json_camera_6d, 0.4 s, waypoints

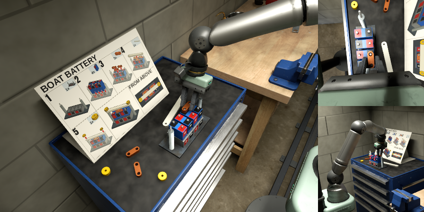R 99 -5 740, -11 83 54, -79 -40 46, 25. Camera 1603, -7 -69 -72
{"arm": {"position": [0.099, -0.005, 0.740], "rotation": [-0.599, 0.380, -0.705, -0.793, -0.405, 0.455], "gripper": 0.025}}

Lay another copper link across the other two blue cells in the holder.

{"arm": {"position": [0.061, -0.009, 0.705], "rotation": [-0.637, 0.356, -0.684, -0.761, -0.431, 0.485], "gripper": 0.031}}
